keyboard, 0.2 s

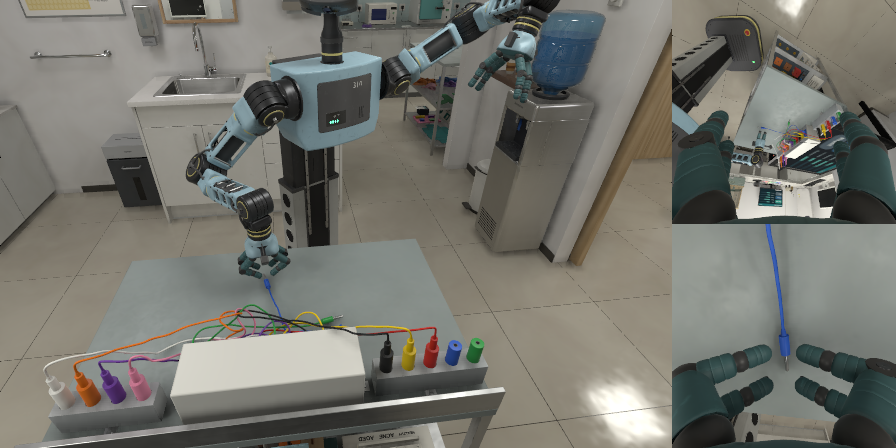R -194 690 755, 0 100 0, -96 0 -28, 20, tips 19 -18 109, 19 18 109, -19 18 109, -19 -18 109. L 409 268 977, -33 91 -23, 57 0 -82, 112, tips 19 66 131, 19 -66 131, -19 -66 131, -19 66 131. Base. Camera 734, 0 57 82, 100 1 0

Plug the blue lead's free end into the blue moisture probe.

R> d5 f23 s11 q3 x1
